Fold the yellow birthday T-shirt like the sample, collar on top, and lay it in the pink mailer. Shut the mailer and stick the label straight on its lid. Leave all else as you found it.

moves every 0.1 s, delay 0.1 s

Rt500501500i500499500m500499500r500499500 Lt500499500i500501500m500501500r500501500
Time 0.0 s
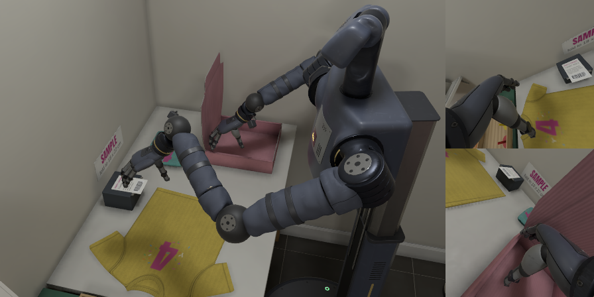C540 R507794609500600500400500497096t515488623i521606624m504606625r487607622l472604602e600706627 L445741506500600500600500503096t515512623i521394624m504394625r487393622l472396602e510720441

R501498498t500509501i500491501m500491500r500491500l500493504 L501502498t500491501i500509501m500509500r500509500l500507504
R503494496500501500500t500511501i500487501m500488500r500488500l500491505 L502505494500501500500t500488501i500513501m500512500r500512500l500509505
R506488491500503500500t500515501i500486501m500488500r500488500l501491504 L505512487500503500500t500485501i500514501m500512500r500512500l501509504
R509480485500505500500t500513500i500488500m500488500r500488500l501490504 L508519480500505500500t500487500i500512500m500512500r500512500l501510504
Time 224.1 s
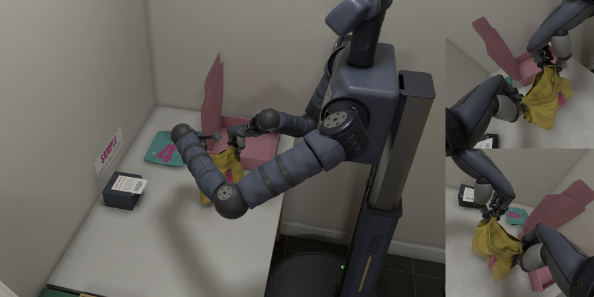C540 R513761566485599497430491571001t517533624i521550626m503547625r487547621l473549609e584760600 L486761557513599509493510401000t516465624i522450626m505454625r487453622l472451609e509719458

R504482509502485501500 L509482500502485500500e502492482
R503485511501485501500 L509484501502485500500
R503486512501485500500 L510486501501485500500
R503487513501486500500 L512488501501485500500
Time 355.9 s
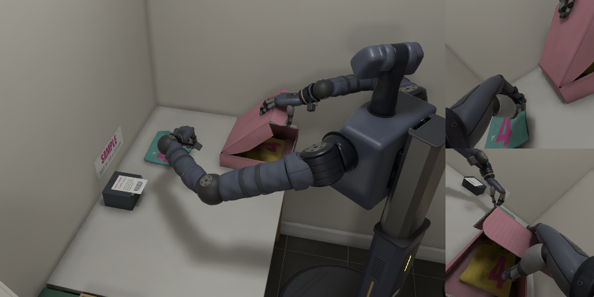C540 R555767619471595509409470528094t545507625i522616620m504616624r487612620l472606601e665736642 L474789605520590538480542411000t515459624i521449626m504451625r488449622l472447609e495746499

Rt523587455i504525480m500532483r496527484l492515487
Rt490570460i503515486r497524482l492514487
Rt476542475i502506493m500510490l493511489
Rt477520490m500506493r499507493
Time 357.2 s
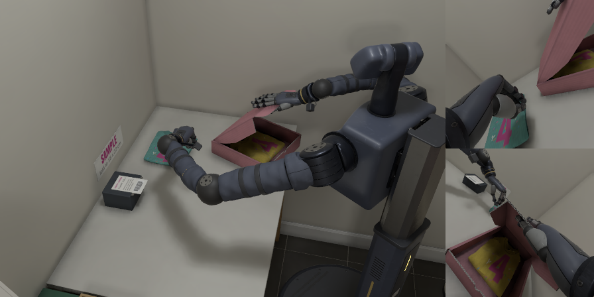C540 R555767620473595512408471526035t562598579i528643597m504653602r483645598l460624584e664736643 L474789605521590538480542411000t515459624i521449626m504451625r488449622l472447609e495746499

Ri500504493
hold
R500502499497500502500t475511496i500502497
R499502500497499502500t475511496i500501499
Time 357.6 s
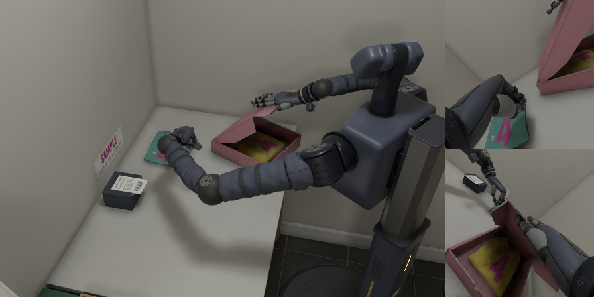C540 R555767620473595512408470526037t564598578i527645595m504653602r483645598l460624584e664736643 L474789605521590538480542411000t515459624i521449626m504451625r488449622l472447609e495746499

R498503501498498503500t473512495
R497503502498497503500t474511495i500501499
R496503502497497503500
R495503503497497503500
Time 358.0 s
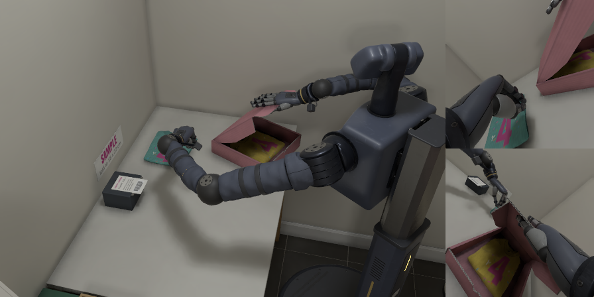C540 R554767620470595512407468521035t561600578i527646594m504653602r483645598l460624584e665736643 L474788605520590538480542411000t515459624i521449626m504451625r488449622l472447609e495746499

R495504503498496503500
R495504504498495503500
R495504504497495503500
R495504504497495503500t480509495
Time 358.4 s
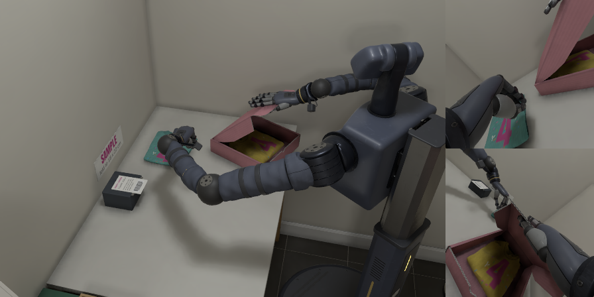C540 R552767621467594512407465515034t557601578i527646594m504653602r483645598l460624584e666735642 L474788605520590538480542411000t515459624i521449626m504451625r488449622l472447609e495746499

R495504503497495503500
R494504503497495503500t481509494
R494504504497495503500t481509494
R494504503497495503500t482509494
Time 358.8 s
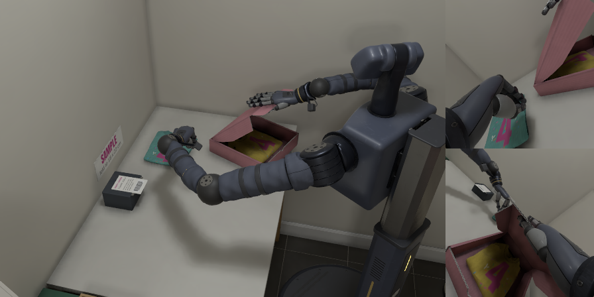C540 R550767623464593511408463509033t557601577i527646594m504653602r483645598l460624584e666735643 L474788605520590538480542411000t515459624i521449626m504451625r488449622l472447609e495746499

R494504503496494503500
R494504503496494503500t483509494
R494504503497494503500t483509493
R494504502497494503500t483510493
